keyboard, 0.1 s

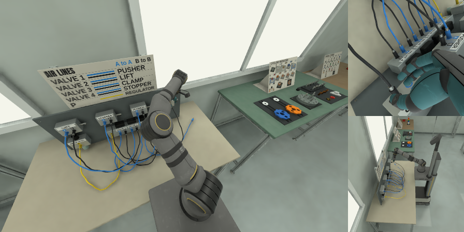R -7 491 590, 25 84 48, -86 43 -29, 24, tips 13 21 104, 20 57 105, 5 57 105. Base. Camera 758, 0 72 70, 100 0 0

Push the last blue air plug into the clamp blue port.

> d20 w11 e3 j3 x1
